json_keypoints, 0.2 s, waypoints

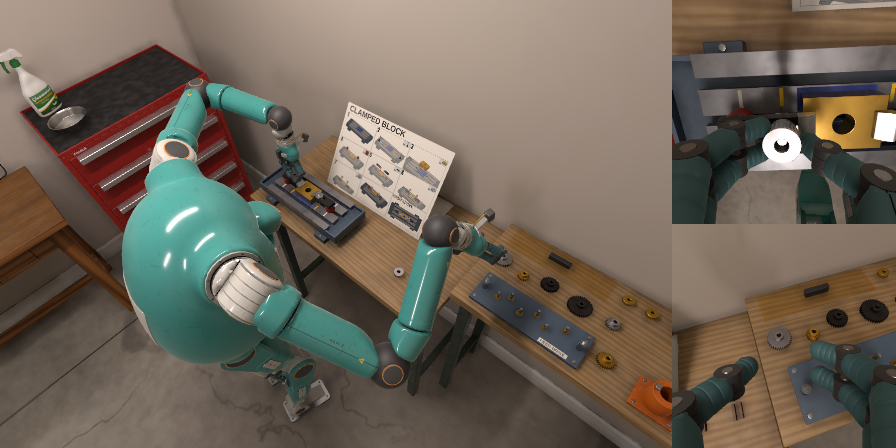R 564 -391 230, 69 -6 -72, -9 -100 0, 41, tips 0 -30 145, 12 29 146, -12 29 147. L 361 244 120, 0 0 -100, 9 -100 0, 20, tips 0 19 145, 12 -19 146, -12 -18 146. Base. Camera 5 -710 1066, 28 56 -78, 82 -56 -11
{"right": {"points": [480.3, -383.6, 316.2, 566.4, -360.3, 230.2, 560.7, -421.5, 230.0], "thumb": [0.0, -29.7, 145.5], "index": [11.5, 28.7, 146.2], "middle": [-11.5, 29.1, 147.0]}, "left": {"points": [361.6, 243.9, 240.4, 363.2, 223.8, 120.3, 359.6, 264.1, 120.4], "thumb": [0.0, 19.3, 144.7], "index": [11.5, -18.5, 146.1], "middle": [-11.5, -18.0, 146.5]}, "base": [0.0, 0.0, 0.000]}

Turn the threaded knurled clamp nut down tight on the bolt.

{"right": {"points": [480.2, -383.7, 316.3, 566.3, -360.1, 230.3, 560.6, -421.9, 230.1], "thumb": [0.0, -30.6, 145.4], "index": [11.5, 28.8, 146.1], "middle": [-11.5, 29.0, 147.1]}, "left": {"points": [360.6, 243.4, 240.4, 356.2, 232.0, 120.4, 364.6, 255.2, 120.5], "thumb": [0.0, -11.9, 127.2], "index": [11.5, 6.5, 135.1], "middle": [-11.5, 6.8, 134.7]}, "base": [-0.1, -0.1, 0.000]}
